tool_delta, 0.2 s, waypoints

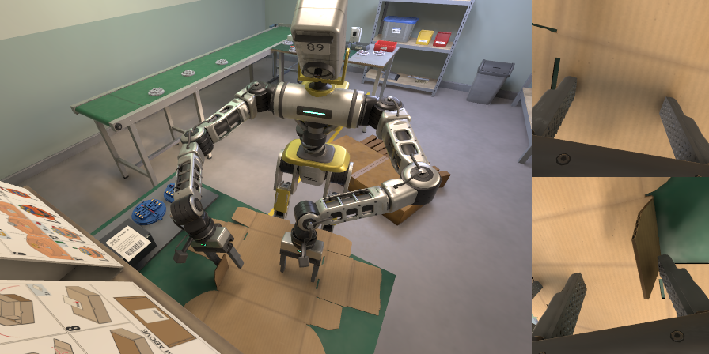R -122 659 392, 39 91 -15, -85 42 32, 70. L 76 714 389, -7 98 -20, -94 0 34, 81. Base. Camera 730, -2 66 75, 100 3 0

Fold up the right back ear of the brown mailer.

R487473473474512497509 L498500507500500501501 B500500500
